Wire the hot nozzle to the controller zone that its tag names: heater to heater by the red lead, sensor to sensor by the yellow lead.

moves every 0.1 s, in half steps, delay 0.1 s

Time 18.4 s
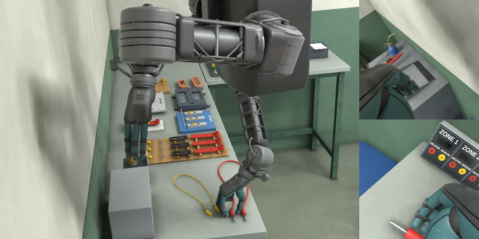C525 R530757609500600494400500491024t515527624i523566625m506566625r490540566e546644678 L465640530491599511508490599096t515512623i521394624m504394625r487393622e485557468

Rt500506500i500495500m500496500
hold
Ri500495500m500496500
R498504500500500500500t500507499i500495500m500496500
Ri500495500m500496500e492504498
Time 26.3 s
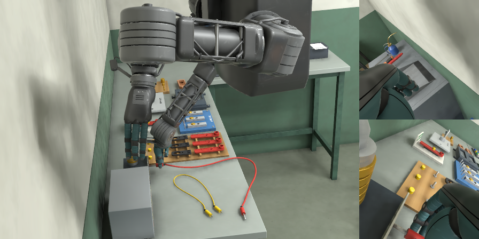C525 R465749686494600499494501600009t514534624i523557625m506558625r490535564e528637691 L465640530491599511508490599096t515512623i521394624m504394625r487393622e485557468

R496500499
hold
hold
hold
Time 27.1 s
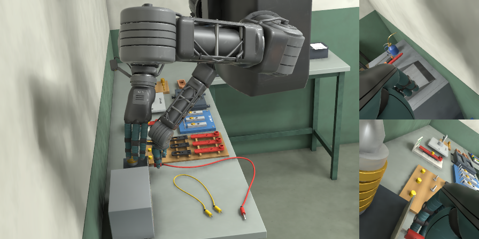C525 R463749686494600504494496600009t514534624i523557625m506558625r490535564e527639689 L465640530491599511508490599096t515512623i521394624m504394625r487393622e485557468

R479496501487498501500
R480496497500500502500
hold
R490498498
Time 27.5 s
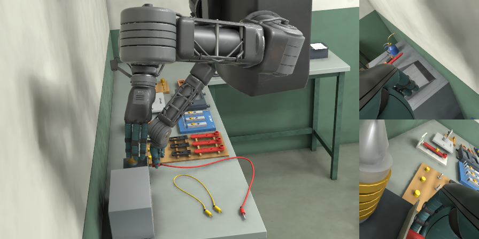C525 R461749686494600498494501600009t514534624i523558626m506558625r490535564e525638691 L465640530491599511508490599096t515512623i521394624m504394625r487393622e485557468

R490498498501500502500
hold
hold
R494498499t503519493i499490496m500492496r500499502
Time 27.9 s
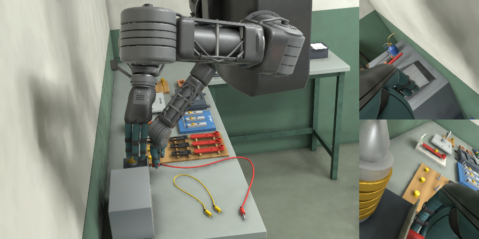C525 R461749686494600499494500600009t514534624i523558626m506558625r490535564e525639690 L465640530491599511508490599096t515512623i521394624m504394625r487393622e485557468

R500500500t501507498i500497499m500497499r500500501
R502500499499498504500t500499500i500501500m500501500r500500499
R507502498499496506500t500497500i499503500m500503500
R513502497498494508500t500495500i499505500m500505500r500500499
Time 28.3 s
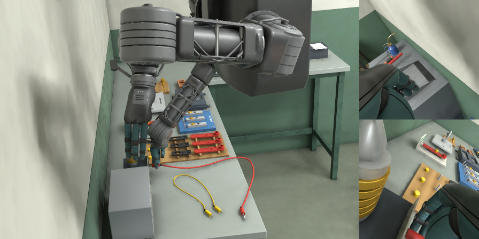C525 R462749686492600499493501600012t514532624i523560626m506560625r490535565e526638690 L465640530491599511508490599096t515512623i521394624m504394625r487393622e485557468

R516504496498496508500t500494500i500506499m500506500r500503501
R513502497t501497500i501506499m500504500r500504502
Ri501502500
R500500502t501501500r500502501
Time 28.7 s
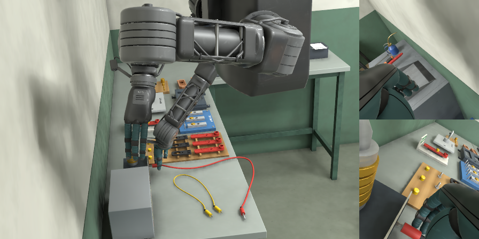C525 R464749685488599498491501600024t514527624i523566625m506566625r490538565e529637691 L465640530491599511508490599096t515512623i521394624m504394625r487393622e485557468

hold
Rt500505500i500495500m500495500r500501500
Ri500494500
Ri500494500m500495500
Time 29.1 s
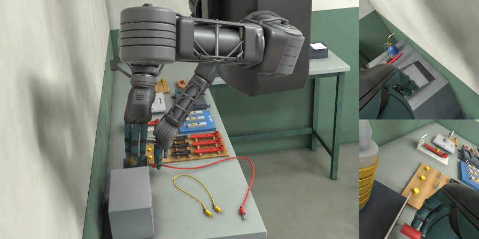C525 R464750685488599498491501600021t515529624i524565626m506565625r490540566e529637691 L465640530491599511508490599096t515512623i521394624m504394625r487393622e485557468

Rt500503500i500499499m500495500
Rt500503500i500500499m500495500
Rt500503501m500495500
Rt500504500m500500499
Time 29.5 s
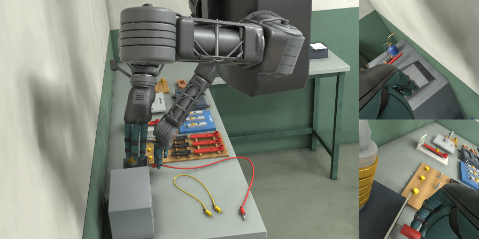C525 R464750685488599498491501600012t515534624i524562625m506559626r490540566e529637691 L465640530491599511508490599096t515512623i521394624m504394625r487393622e485557468

Rt501515495i499492498m500492496r500501499
Rt504531485i497484494m499484491r500500497
Rt505536480i497480492m499480489
Rt504530485i497483494m499483491r500500497
Rr500500497
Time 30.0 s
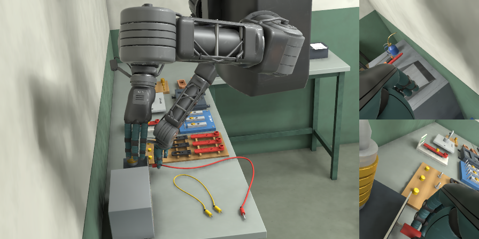C525 R464750685488599498491501600007t515537624i524561625m505558625r490540563e529637691 L465640530491599511508490599096t515512623i521394624m504394625r487393622e485557468

Rr500500497
Rt503535482i497481493m496481491r500500497
Rt504539478i497479491m495479489r500501497
R494498499t505542474i496476489m495477487r500501497
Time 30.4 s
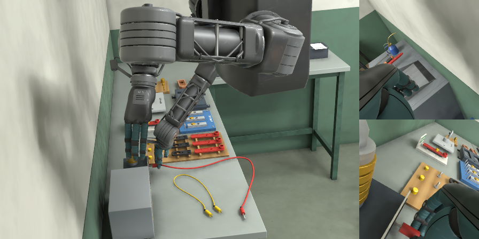C525 R465750685488599498491501600007t517537624i524560625m509557625r490540560e529637691 L465640530491599511508490599096t515512623i521394624m504394625r487393622e485557468

R490496498501498504500t505543474m496476486
R485494494500498506500r500501498
R479494495500500508500
R470494495498500508500
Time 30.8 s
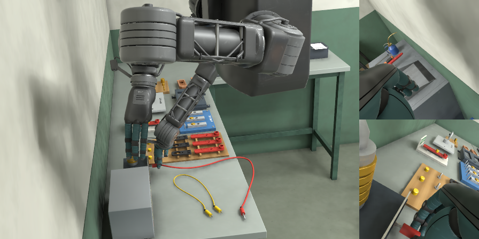C525 R464749685487599498490500600006t516537624i524560625m507556625r490541557e529637691 L465640530491599511508489599096t515512623i521394624m504394625r487393622e485557468

R467494494498498508500r500501500
R463492493498498508500
R463492493
R461492492
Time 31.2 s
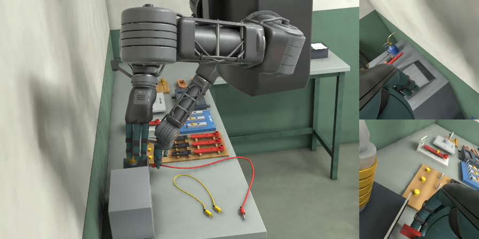C525 R464749685485599498490501600006t515537624i523560625m506556625r490543556e529637691 L466640530491599511508489599096t515512623i521394624m504394625r487393622e484557468

R459492492
R461492492
R469494492499500504500
R471494493500500502500
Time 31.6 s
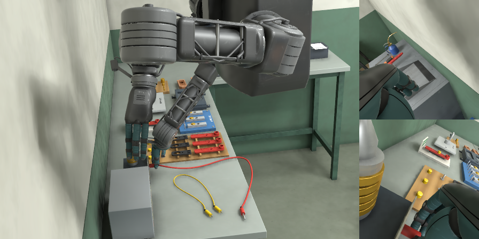C525 R461749685484599498490501600006t515537624i523560625m506557625r490543556e528638690 L465640530491599511508489599096t515512623i521394624m504394625r487393622e485557468

R479494493500498500500
R489496495499498498500
R497498497499500498500
R505500497499500496500
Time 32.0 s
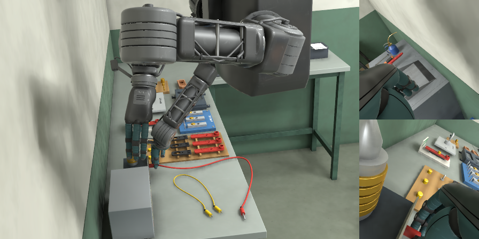C525 R461749685486599499490500600006t515537624i523560625m506557626r490543556e528638690 L465640530491599511508489599096t515512623i521394624m504394625r487393622e485557468

R505500497
R505500497
hold
hold
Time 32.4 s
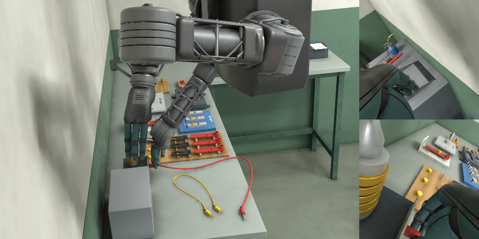C525 R461749685488599498491501600006t516537624i524560625m507557626r490543556e528638690 L465640530491599511508490599096t515512623i521394624m504394625r487393622e485557468

R502500499t505539478i496478491m498479488
R500500498t502521491i498489496m499491494r500499504
R500498500t500498499i501502499m500505499r500499505
R502496499t500490501i503507500m501510500r500497507
R502490500t499488501i502507500m500511500r500498507e498492510
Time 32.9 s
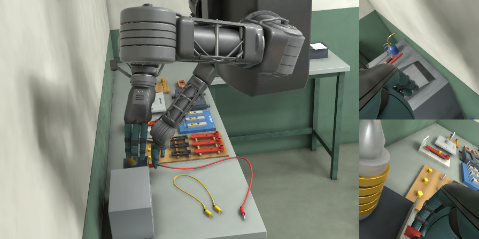C525 R461749685488599498490501600011t516535624i523562625m507560625r490542560e528638690 L465640530491599511508490599096t515512623i521394624m504394625r487393622e485557468

R506484501i501506500r500499505e500486515
R516472502501500504500t500496500i501502500m500502500e513474522
R530464504499500510500t500500499i500499500
R548468506498500514500t500501500
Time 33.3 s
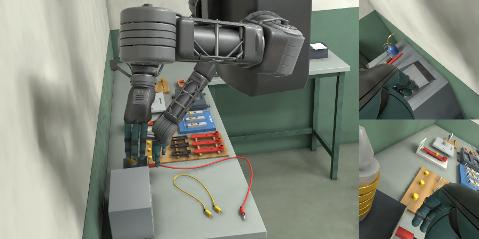C525 R464745685486599498491501600028t515525625i524569625m507568625r490540566e529635693 L465640530491599511508490599096t515512623i521394624m504394625r487393622e485557468

R560476507498500516500
R559486505498500514500
R545492503499500510500
R522498502500500506500e511488505
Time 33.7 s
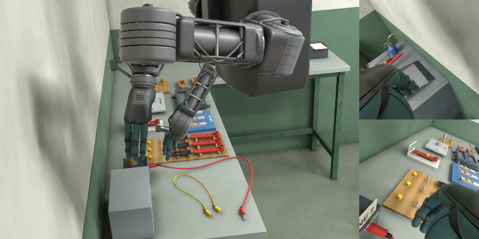C525 R475740687476597497491501600026t515526625i524567625m507568625r490540566e537627698 L465640530491599511508489599096t515512623i521394624m504394625r487393622e485557468

hold
hold
hold
hold
hold
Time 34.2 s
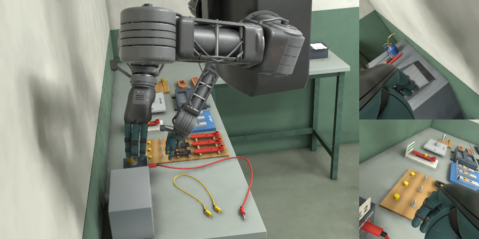C525 R476740687474597497491500600026t515526625i524567625m507568625r490540566e539625698 L465640530491599511508490599096t515512623i521394624m504394625r487393622e485557468

R511494490504494499500t500501500m500499500
R520488478509486498500
R529484466517480498500
R533480459523478498500
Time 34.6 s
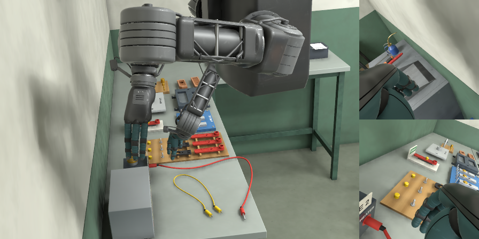C525 R479738684475597500484496599025t515527625i524567625m507567625r490540566e540625698 L465640530491599511508490599096t515512623i521394624m504394625r487393622e485557468

R539482454528476497500
R541482453528476497500
R544484449523472498500e511510488
R547484446517468496500
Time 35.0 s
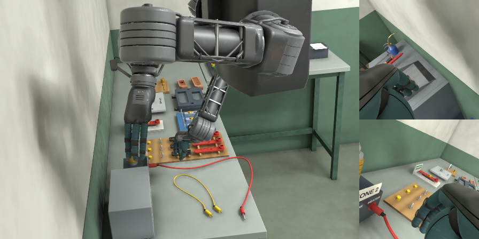C525 R488734675476596514467478592025t515527625i524567625m507567625r490540566e544627695 L465640530491599511508490599096t515512623i521394624m504394625r487393622e485557468

R549486446512466495500
R554488444507466496500
R556490442505464495500
R557492440505462495500
